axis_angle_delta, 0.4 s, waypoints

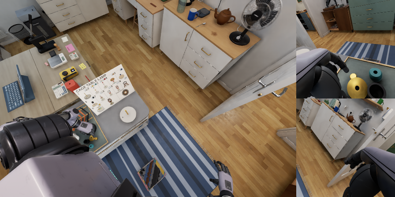R 387 -375 157, 21 12 -97, 91 34 23, 96, tips 15 -12 123, 26 106 124, 5 106 125, -16 106 122, -40 102 103. L -69 432 64, -27 -21 -94, -61 79 0, 39, tips 15 -9 124, 24 -84 126, 5 -44 74, -11 -40 66, -27 -38 59. Base. Head 44 67. Camera 202 40 1008, 28 27 -92, 69 -72 0

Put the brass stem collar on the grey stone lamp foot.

right position: 0.0 0.0 0.0; thumb: 0.0 0.0 0.0; index: 0.0 0.0 0.0; middle: 0.0 0.0 0.0; ring: 0.0 0.0 0.0; little: 0.0 0.0 0.0
left position: 0.2 -0.9 -0.5; rotation: 0.06 -0.04 -1.00 26.8; thumb: 0.0 -0.1 0.0; index: 0.0 0.0 0.0; middle: 0.0 0.0 0.0; ring: 0.0 0.0 0.0; little: 0.0 0.0 0.0
base: 0.0 0.0 0.0
